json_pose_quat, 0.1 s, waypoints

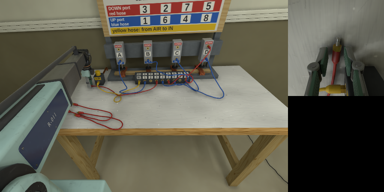R 856 204 21, 0 9 -100, 100 2 0, 28. Base. Camera 27 -236 563, 78 4 -62, 2 -100 -5
{"arm": {"position": [0.856, 0.204, 0.021], "rotation": [0.031, -0.699, -0.714, -0.030], "gripper": 0.028}, "base": [0.000, 0.000, 0.000]}

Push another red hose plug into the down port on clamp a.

{"arm": {"position": [0.856, 0.204, 0.018], "rotation": [0.029, -0.704, -0.709, -0.033]}}
